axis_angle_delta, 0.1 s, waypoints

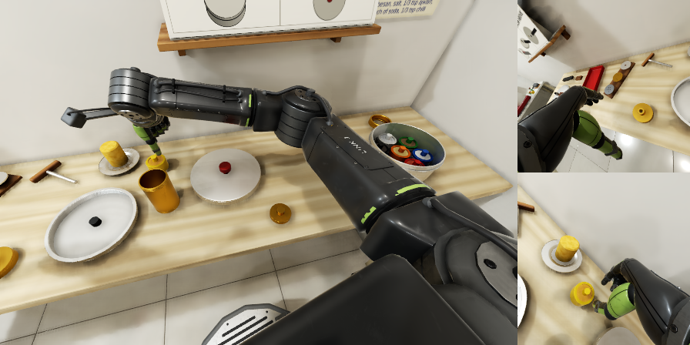R 585 30 83, 4 0 -100, 100 2 4, 20, tips 15 23 124, 15 71 125, 7 44 74, -10 40 66, -22 39 60. L 385 426 195, 3 1 -100, -89 -46 -3, 96, tips 15 12 123, 21 -106 124, 4 -106 125, -13 -107 122, -28 -104 102. Base. Camera 92 -31 451, 59 -29 -75, -44 -90 0

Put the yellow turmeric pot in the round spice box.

right position: 0.8 1.9 -0.7; rotation: 0.35 -0.15 0.92 1.1; gripper: 2.0; thumb: 0.0 0.1 0.0; index: 0.0 0.0 0.0; middle: 0.0 0.0 0.0; ring: 0.0 0.0 0.0; little: 0.0 0.0 0.0
left position: 0.0 -0.1 0.0; rotation: -0.03 -0.49 -0.87 0.1
base: 0.0 0.0 0.0
